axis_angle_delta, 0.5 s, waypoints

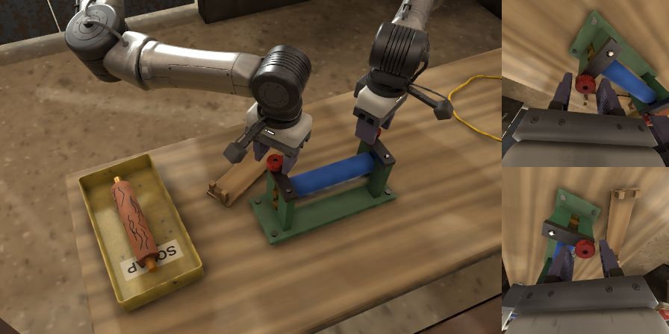R 641 -91 155, 0 0 -100, -82 -58 0, 44. L 641 108 150, 0 0 -100, 43 -90 0, 42. Base. Camera 1078 -319 738, -58 24 -78, 38 93 0

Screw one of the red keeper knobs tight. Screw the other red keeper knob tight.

right position: -3.0 -0.5 4.8; rotation: -0.30 -0.60 0.75 16.5; gripper: 9.4
left position: -2.8 0.4 4.9; rotation: 0.19 -0.86 -0.47 11.1; gripper: 9.4
base: 0.0 0.0 0.0
